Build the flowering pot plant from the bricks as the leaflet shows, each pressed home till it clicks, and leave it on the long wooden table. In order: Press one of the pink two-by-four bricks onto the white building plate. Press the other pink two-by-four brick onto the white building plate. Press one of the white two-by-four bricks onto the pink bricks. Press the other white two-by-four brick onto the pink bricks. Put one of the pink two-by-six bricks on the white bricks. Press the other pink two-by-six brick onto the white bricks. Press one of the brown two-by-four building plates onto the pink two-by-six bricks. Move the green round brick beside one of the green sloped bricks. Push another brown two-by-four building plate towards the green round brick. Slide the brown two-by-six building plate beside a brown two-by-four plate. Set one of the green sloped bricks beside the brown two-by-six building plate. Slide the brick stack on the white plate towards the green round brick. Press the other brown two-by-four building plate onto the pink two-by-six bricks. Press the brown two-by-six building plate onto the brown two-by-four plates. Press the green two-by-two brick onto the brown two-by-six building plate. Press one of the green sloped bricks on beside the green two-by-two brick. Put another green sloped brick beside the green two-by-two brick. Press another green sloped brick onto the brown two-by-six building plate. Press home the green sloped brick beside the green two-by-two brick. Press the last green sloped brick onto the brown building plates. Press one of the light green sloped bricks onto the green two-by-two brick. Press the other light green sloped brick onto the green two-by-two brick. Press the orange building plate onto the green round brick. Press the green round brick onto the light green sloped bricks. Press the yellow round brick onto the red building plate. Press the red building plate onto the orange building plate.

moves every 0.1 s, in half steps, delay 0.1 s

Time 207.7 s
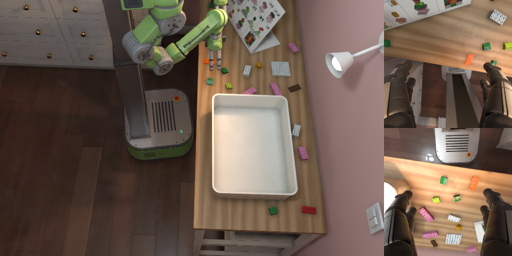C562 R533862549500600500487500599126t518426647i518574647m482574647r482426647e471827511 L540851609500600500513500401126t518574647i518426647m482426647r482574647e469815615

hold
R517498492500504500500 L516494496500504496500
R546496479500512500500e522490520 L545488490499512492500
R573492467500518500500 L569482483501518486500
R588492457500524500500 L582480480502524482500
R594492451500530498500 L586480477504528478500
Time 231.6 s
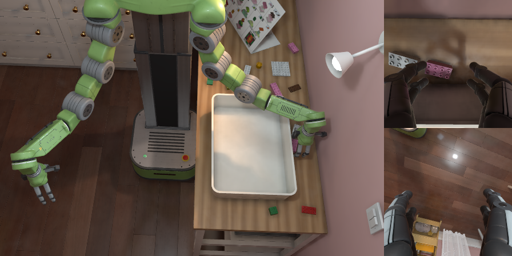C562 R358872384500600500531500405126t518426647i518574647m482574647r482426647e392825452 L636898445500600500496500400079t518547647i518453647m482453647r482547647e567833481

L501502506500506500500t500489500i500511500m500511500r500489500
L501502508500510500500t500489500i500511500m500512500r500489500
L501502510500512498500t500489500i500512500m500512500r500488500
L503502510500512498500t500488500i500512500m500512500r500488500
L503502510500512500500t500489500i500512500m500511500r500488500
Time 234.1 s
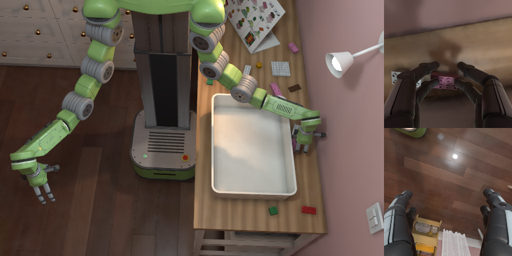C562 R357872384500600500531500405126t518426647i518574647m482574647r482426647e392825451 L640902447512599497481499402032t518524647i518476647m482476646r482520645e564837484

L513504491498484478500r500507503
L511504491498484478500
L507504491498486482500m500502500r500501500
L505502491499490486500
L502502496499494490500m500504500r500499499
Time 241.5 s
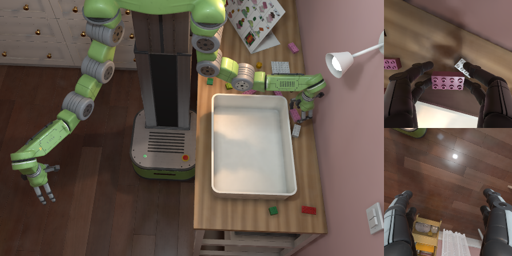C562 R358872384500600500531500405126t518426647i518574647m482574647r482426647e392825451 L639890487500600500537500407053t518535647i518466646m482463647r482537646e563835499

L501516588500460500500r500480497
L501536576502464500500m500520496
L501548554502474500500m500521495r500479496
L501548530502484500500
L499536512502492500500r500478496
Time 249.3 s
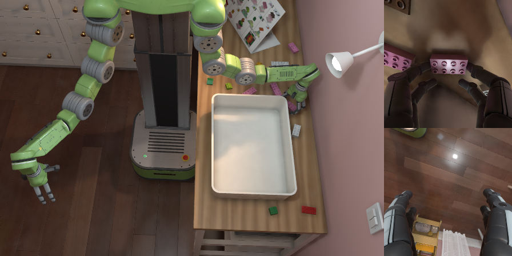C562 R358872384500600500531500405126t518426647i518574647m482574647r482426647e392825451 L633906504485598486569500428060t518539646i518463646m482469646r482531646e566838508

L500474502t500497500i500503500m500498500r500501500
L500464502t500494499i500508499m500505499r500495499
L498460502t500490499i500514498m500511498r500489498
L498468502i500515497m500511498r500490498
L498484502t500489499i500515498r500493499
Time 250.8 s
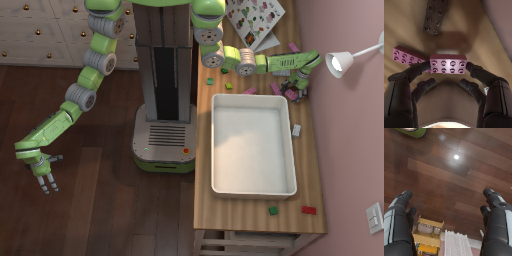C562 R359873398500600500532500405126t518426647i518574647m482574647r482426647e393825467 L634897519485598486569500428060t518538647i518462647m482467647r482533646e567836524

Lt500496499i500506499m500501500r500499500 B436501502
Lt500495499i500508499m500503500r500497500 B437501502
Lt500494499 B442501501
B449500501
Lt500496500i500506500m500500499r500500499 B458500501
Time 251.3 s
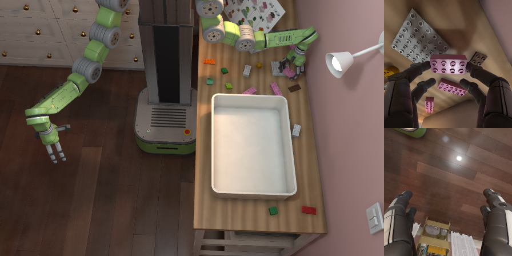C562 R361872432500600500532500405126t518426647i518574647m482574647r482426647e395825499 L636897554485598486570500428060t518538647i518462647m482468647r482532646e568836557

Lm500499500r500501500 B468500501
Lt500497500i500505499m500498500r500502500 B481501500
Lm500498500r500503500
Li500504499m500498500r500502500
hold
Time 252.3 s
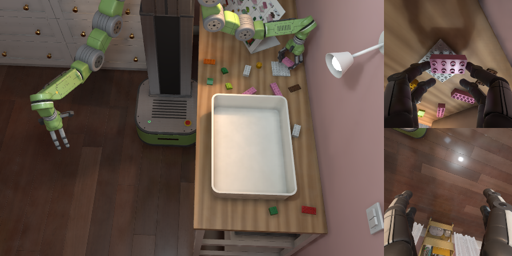C562 R362872445500600500532500405126t518426647i518574647m482574647r482426647e396825513 L636897568485598486570500428060t518538647i518462646m482469646r482531646e569836572

Lt500497500
Li500505499m500498500r500502500
L496498502500490500500t500492499i500512498m500505499r500495499
L486496503502462498500t500482496i500526494m500519495r500481495
L478494500502438498500t500472492i500539488m500532489r500468489
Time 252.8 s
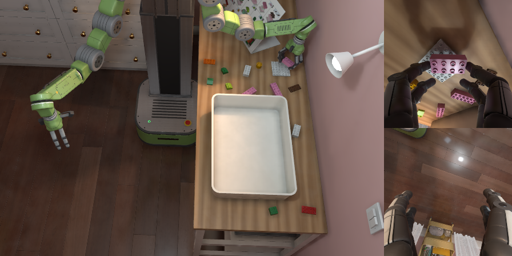C562 R362872445500600500532500405126t518426647i518574647m482574647r482426647e396825513 L636897568485598486572500430060t518538647i518462647m482469646r482531646e568836572

L476494498502428498500t500469490i500543484m500531487r500470487
L478496498500428500500t500467490i500546483m500521491r500479491
L478502498498428500500m500510497r500490497
L482504500498440500500
L490504501498468500500m500510495r500490496
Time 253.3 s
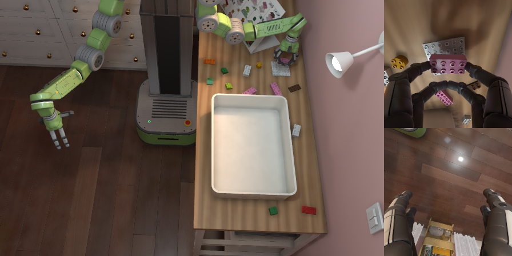C562 R362872445500600500532500405126t518426647i518574647m482574647r482426647e396825513 L631896567498598481599500486057t518536646i518463646m482494639r482506638e556843572

hold
hold
L505506506498502504500
L509512509
L507514507
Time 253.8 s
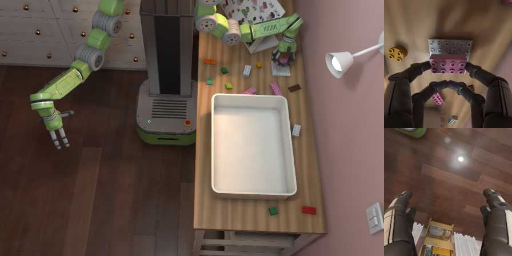C562 R362872445500600500532500405126t518426647i518574647m482574647r482426647e396825513 L630897568499598480600501500057t518536646i518463646m482494639r482506639e555845572

L502514504
L498518502
L498518502
L500512502
L500506502
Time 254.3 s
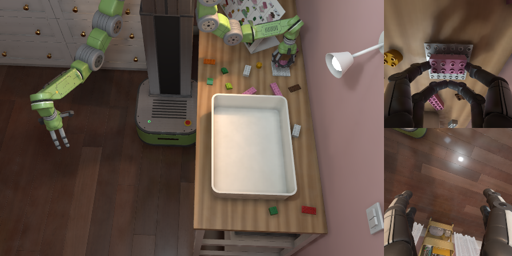C562 R362872445500600500532500405126t518426647i518574647m482574647r482426647e396825513 L631902568498598480600501499057t518536646i518463646m482494639r482506639e556845572

hold
L498500502
hold
hold
hold
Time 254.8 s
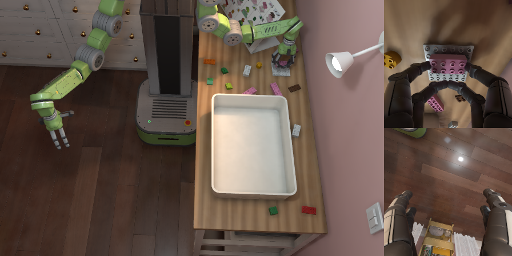C562 R362872445500600500532500405126t518426647i518574647m482574647r482426647e396825513 L631903568499598480600501499057t518536646i518463646m482494639r482506639e555846572

L500500500498500498500
L500502500
L498504502
L500504502
L500504502
L500506502
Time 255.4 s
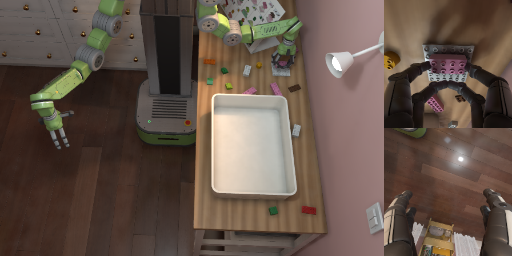C562 R362872445500600500532500405126t518426647i518574647m482574647r482426647e396825513 L631903568499598479600501499057t518536646i518463646m482494639r482506639e555846572

L498512502
L498516500
L498522500
L498528502
L498532502
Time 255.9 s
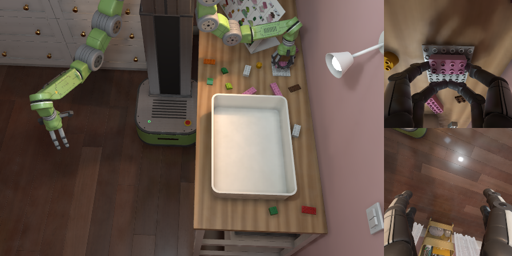C562 R361872445500600500532500405126t518426647i518574647m482574647r482426647e396825513 L631904568500598480600500500057t518535646i518463646m482494639r482506639e555846572

L498530500
L498526500
L498518500
L498512500
L498506502
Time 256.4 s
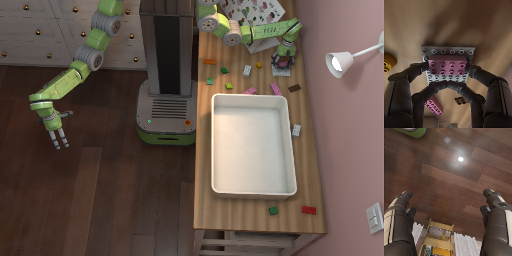C562 R361873445500600500532500405126t518426647i518574647m482574647r482426647e396825513 L631905568500598480600500500057t518535646i518463646m482494639r482506639e555846572

L498500502
L498498502
hold
hold
L498500500
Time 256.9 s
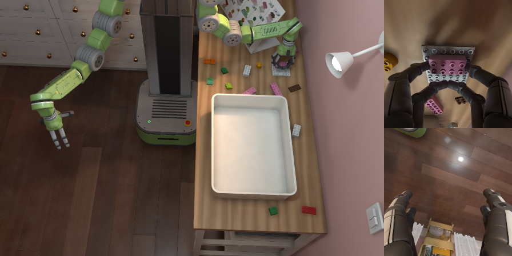C562 R362872445500600500532500405126t518426647i518574647m482574647r482426647e396825513 L631905568500598479600500499057t518535646i518463646m482494639r482506639e555846572

hold
Lt500483497i500525495m500505498r500495498
Lt499500500i500501500m500501500r500499500
L500500502t500501500i500499500m500499500r500501500
Lt500501500i500499500m500499500r500501500
Lt500501500i500499500m500498500r500502500
Lt500502500i500498500m500498500r500502500
Lt500509500i500492500m500483504r500517504
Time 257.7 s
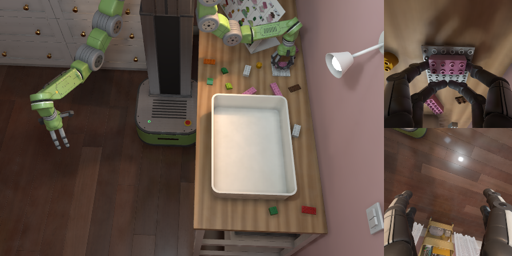C562 R362872445500600500532500405126t518426647i518574647m482574647r482426647e396825513 L631905568499598479600501499063t518538646i518459647m482492640r482508640e555846572

Lt500512500i500486500m500470506r500530506
Lt500508500i500491500m500470505r500530505
Lt500502500i500498499m500479502r500521502
Lt500497500i500503500m500489501r500511501
Lt500496500i500504500m500495500
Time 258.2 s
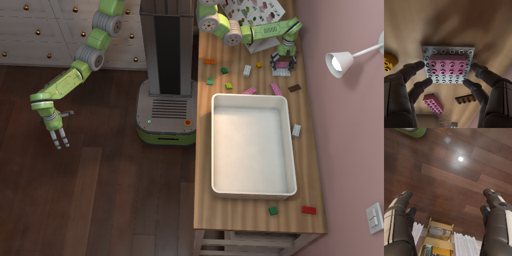C562 R362872445500600500532500405126t518426647i518574647m482574647r482426647e396825513 L631905568499598479600501499083t518548647i518450646m482460646r482540646e555846572

Li500505500m500497500r500503500
hold
L500498502r500501500
hold
hold
L498498502
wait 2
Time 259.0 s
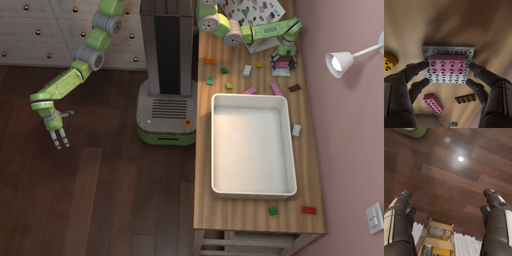C562 R362872445500600500532500405126t518426647i518574647m482574647r482426647e396825513 L631904568499598479600500499074t518545647i518455646m482456646r482545647e555846572

L500482502500502500500t500504500i500497500m500496500r500504500
L500452504502502498500
L505438512507506491500i500497500
L510446521516516482500
L517462530522522476500
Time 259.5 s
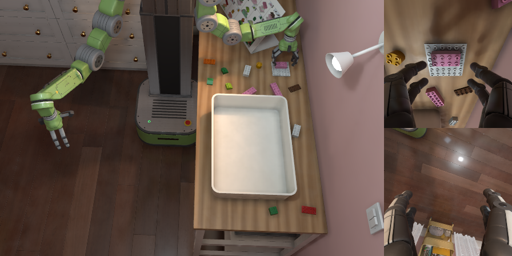C562 R362872445500600500532500405126t518426647i518574647m482574647r482426647e396825513 L632894571505599485600493493081t518549647i518452646m482452646r482548647e554845572

L519476534525524471500
L520488536527524471500
L519492534529524473500
L517494532532524475500
L517498532534524475500
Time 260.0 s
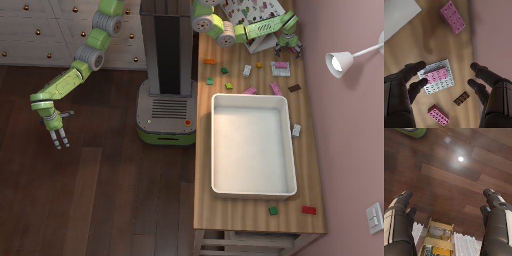C562 R362872445500600500532500405126t518426647i518574647m482574647r482426647e396825513 L638890579527596504592476470081t518549647i518452646m482452646r482548647e547847571

L517500532534524475500
L517500532534522477500
L517502532536522478500
L517504532538520478500
L517504532538520478500
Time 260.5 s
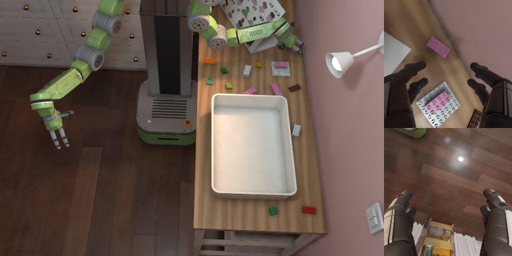C562 R362872445500600500532500405126t518426647i518574647m482574647r482426647e396825513 L643890588549584525577472442081t518549647i518452646m482452646r482548647e538851569

L517508534540518480500
L518510536540516482500
L520512536540516482500
L520518536541514484500
L519524534541512486500
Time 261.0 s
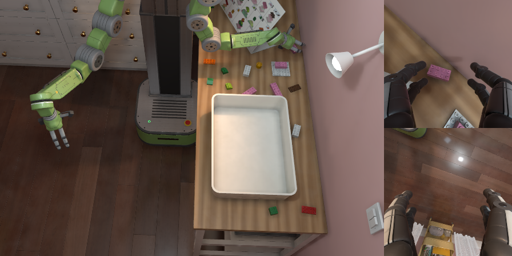C562 R362872445500600500532500405126t518426647i518574647m482574647r482426647e396825513 L649891598567561542562485423081t518549647i518452646m482452646r482548647e531854569

L517530528535510487500
L512540521525508489500
L507534513516504494500
L503518508
hold
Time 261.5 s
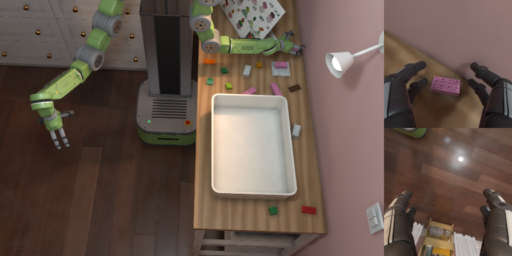C562 R362872445500600500532500405126t518426647i518574647m482574647r482426647e396825513 L653899603575544550556500417081t518549647i518452646m482452646r482548647e531857569

hold
L498500502
hold
L500502502
L501510506
L503520510t500496500i500503500m500503500r500497500
L503522510t500491500i500509500m500509500r500492500
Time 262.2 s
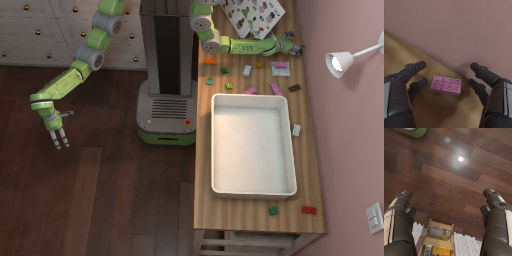C562 R362872445500600500532500405126t518426647i518574647m482574647r482426647e396825513 L653900604574544550556500417081t518549647i518452646m482452646r482548647e531857569

L501520506t500488500i500512500m500512500r500488500
L500514502t500497500i500505500m500505500r500495500
L500510500t500488498i500519497m500519497r500481497
Lt500497500i500503500m500501500r500499500
Lt500492499i500511498m500513498r500487498
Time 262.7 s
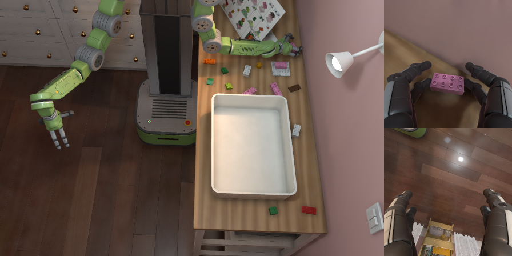C562 R362872445500600500532500405126t518426647i518574647m482574647r482426647e396825513 L653904605575544550556500417050t518534646i518468645m482462646r482538646e532857569

L498502502502500500500t500502501i500495501m500503500r500497500
Lr500496500
L500502502m500504500
Lr500495500
L500500502m500505500r500494500
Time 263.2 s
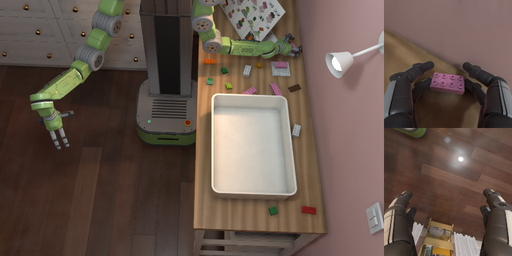C562 R362872445500600500532500405126t518426647i518574647m482574647r482426647e396825513 L653904605575543550556501417054t518535647i518465646m482462646r482539647e532857569

Lr500493500
L500498502m500506500
L500496500r500492500
L495494486m500507500
L487494469m500508500r500492499
L480496456r500491499
L477498452m500509499
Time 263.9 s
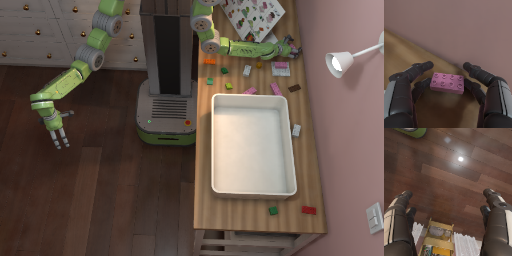C562 R362872445500600500532500405126t518426647i518574647m482574647r482426647e396825513 L651903600575544550556501417054t518535647i518465646m482462647r482538647e530857568

L482502456m500510499
L484506463r500490498
L492506479m500511498
L497506494t500504500i500496500m500508498r500493498
Lt500509500i500491500m500502499r500499499
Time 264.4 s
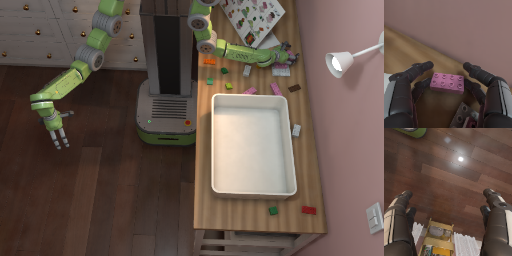C562 R362872445500600500532500405126t518426647i518574647m482574647r482426647e396825513 L647904591575543551556501417054t518535647i518465646m482462647r482538647e526858568

L500502502498502500500t500513500i500487501m500496500r500505500
Li500490500m500494500r500507500
Li500494500m500493500r500508500
Lm500493500r500506500
Lr500504500
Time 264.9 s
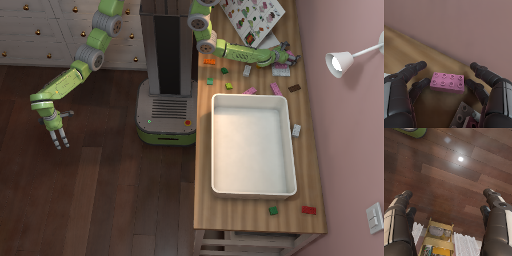C562 R362872445500600500532500405126t518426647i518574647m482574647r482426647e396825513 L647905591575544550555500417080t518548647i518452647m482456647r482545647e526858568

Lm500497500
hold
Lr500501500
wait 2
L500498502
hold
L500498502
L500492502
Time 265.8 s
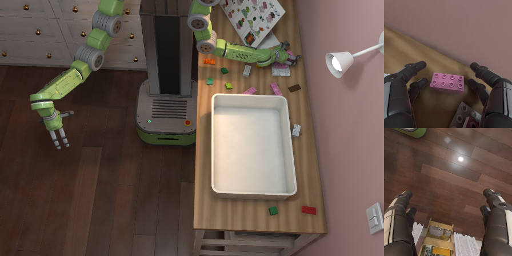C562 R362872445500600500532500405126t518426647i518574647m482574647r482426647e396825513 L647904591575544550555500417081t518549647i518452647m482452647r482548647e526858568

L500484502
L500476502
L500472502
L500470500
L500474500
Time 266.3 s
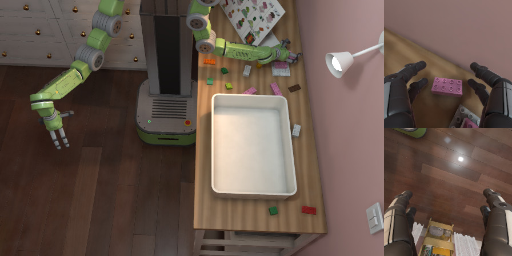C562 R362872445500600500532500405126t518426647i518574647m482574647r482426647e396825513 L647898591575544549555500417081t518549647i518452647m482452647r482548647e524857568

L500484502
hold
hold
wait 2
L500484476t500499500i500501500m500501500r500499500
L499470452498498498500
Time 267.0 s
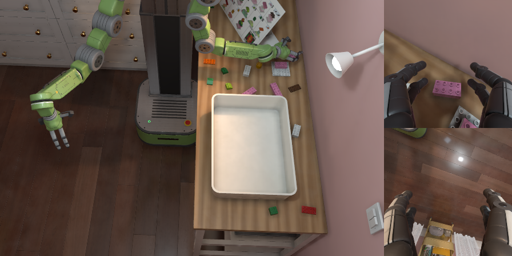C562 R362872445500600500532500405126t518426647i518574647m482574647r482426647e396825513 L647896591575544550555500417081t518549647i518452647m482452647r482548647e524857568

L503478451492494497500
L509494467479490494500
L511500491461480490500
L507498509444470485500
L504498518438464484500
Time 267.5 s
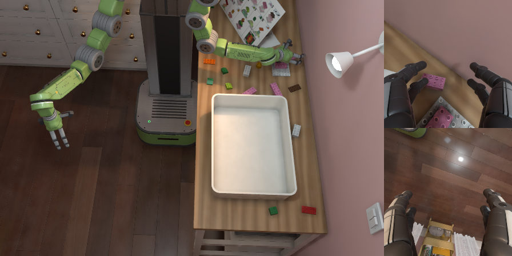C562 R362872445500600500532500405126t518426647i518574647m482574647r482426647e396825513 L648892581573548549562484423080t518548647i518452647m482453647r482548647e527856567

L504500516436460484500
L503498514438458486500
L503498514441456488500
L503500514443454488500
L503500514445452489500
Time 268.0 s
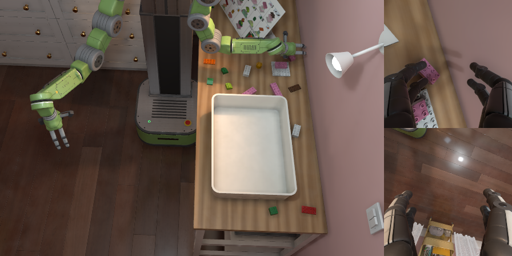C562 R362872445500600500532500405126t518426647i518574647m482574647r482426647e396825513 L648892585564565542577442472079t518548647i518453647m482453647r482548647e532855567

L503498514445450491500
L503500512447448491500
L503500512449446493500
L503500514451444495500
L503500512453442497500
